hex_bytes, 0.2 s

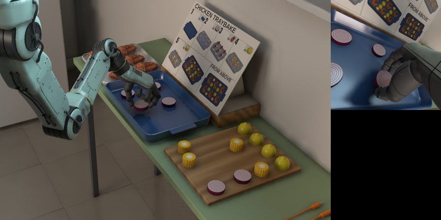R -67 1002 1519, 0 100 0, 100 0 8, 48, tips 20 22 149, 31 88 149, 8 90 149, -13 52 67. Base. Camera 1900, 1 56 83, 100 -2 0

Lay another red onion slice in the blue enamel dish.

7F48098E3800800800B5B800800800800800800800800800800800800800800800
